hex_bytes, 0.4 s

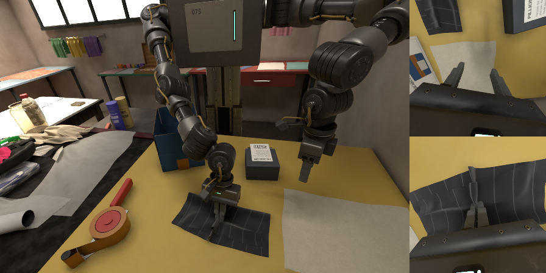R 3 550 370, -9 97 -23, -93 0 37, 3. L 255 394 399, 0 100 1, 59 -1 81, 60. Base. Camera 1366, -4 54 84, 100 8 0

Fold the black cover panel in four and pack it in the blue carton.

8237FF7767FF7E27E7FDC80080080080080080074B800800800
